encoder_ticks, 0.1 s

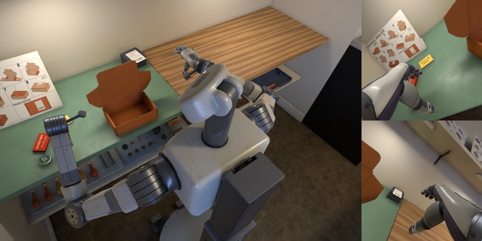R joints 37 53 -28 129 14 -68 52, 591 -253 1091, 64 0 -77, 77 0 64, 92, tips 15 -7 124, 21 100 125, 4 101 125, -13 101 122, -27 97 106. L joints 28 36 0 108 33 -95 14, 570 367 963, 2 0 -100, -100 -7 -2, 90, tips 15 6 124, 21 -99 125, 4 -100 125, -12 -99 122, -27 -99 105. Torso joints 684. Base. Camera -243 343 1873, 51 -38 -77, -57 -82 3
2465,2651,1729,3521,2212,1270,2636,92,15,-7,124,21,100,125,4,101,125,-13,101,122,-27,97,106,2372,2456,2044,3279,2424,962,2209,90,15,6,124,21,-99,125,4,-100,125,-12,-99,122,-27,-99,105,684,0,0,2048

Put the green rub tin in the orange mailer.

2465,2651,1728,3521,2212,1270,2635,92,15,-7,124,21,100,125,4,101,125,-12,101,122,-28,101,104,2358,2469,2065,3240,2373,976,2252,90,15,6,124,21,-99,125,4,-100,125,-12,-99,122,-27,-99,105,684,0,0,2048
